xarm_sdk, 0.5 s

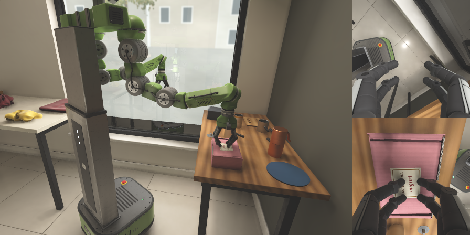R 268 -650 879, 0 -1 -100, -57 82 -1, 22, tips 19 -19 146, 18 19 147, -18 19 147, -18 -18 146. L 541 80 979, 0 0 -100, 98 -20 0, 50, tips 18 33 147, 18 -34 147, -18 -33 147, -18 33 147. Base. Camera -486 -991 1308, 70 62 -35, 67 -75 3
right.set_servo_cartesian([268.0, -650.1, 878.8, -179.6, -0.2, -145.4])
right.set_gripper_position(152)
right.move_thumb(18.6, -19.3, 146.2)
right.move_index(18.4, 19.2, 146.9)
right.move_middle(-18.4, 19.3, 146.7)
right.move_ring(-18.4, -18.4, 146.3)
left.set_servo_cartesian([540.9, 80.1, 979.3, 179.8, 0.1, 78.4])
left.set_gripper_position(339)
left.move_thumb(18.5, 32.8, 146.5)
left.move_index(18.4, -33.5, 146.6)
left.move_middle(-18.4, -32.7, 146.8)
left.move_ring(-18.4, 33.1, 146.7)
base.move(0.0, 0.0, 0.0)

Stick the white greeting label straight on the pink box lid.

right.set_servo_cartesian([252.8, -681.5, 948.9, -179.7, -0.2, -145.4])
right.set_gripper_position(153)
right.move_thumb(18.7, -18.7, 146.4)
right.move_index(18.4, 19.1, 147.0)
right.move_middle(-18.4, 19.2, 146.7)
right.move_ring(-18.4, -18.9, 146.6)
left.set_servo_cartesian([541.3, 79.5, 979.2, 179.8, 0.1, 78.4])
left.move_thumb(18.4, 33.1, 147.1)
left.move_index(18.4, -33.2, 146.6)
left.move_middle(-18.4, -33.0, 146.8)
left.move_ring(-18.4, 33.5, 146.7)
base.move(-0.1, 0.0, 0.0)
